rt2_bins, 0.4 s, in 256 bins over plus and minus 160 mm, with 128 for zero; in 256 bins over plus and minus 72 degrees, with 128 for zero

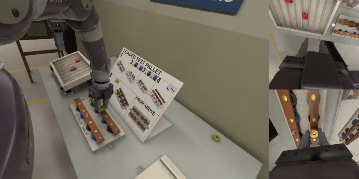R 390 134 69, -1 0 -100, 99 15 -1, 29. L 320 442 265, 1 0 -100, 0 -100 0, 40. Base. Camera 192 -302 514, 54 61 -57, 79 -60 11

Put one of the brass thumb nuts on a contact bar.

0 127 129 128 128 127 59 254 128 128 128 128 128 128 146 128 128 128
